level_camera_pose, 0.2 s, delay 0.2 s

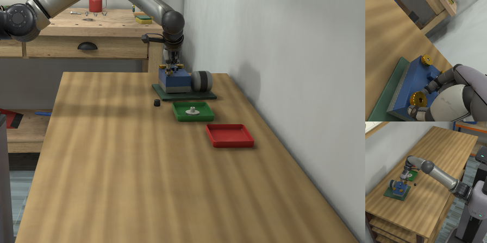R -24 458 1742, 1 100 1, 4 -1 100, 11, tips 14 22 104, 13 54 105, 6 38 53, -8 36 47. Base. Camera 549, 1 34 94, 100 -4 0
R494614686501600501504499600011t500500500i500500500m500500500r500500500 B500500500

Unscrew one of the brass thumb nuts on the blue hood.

R494614685500600501430500571000t497513496i502487496
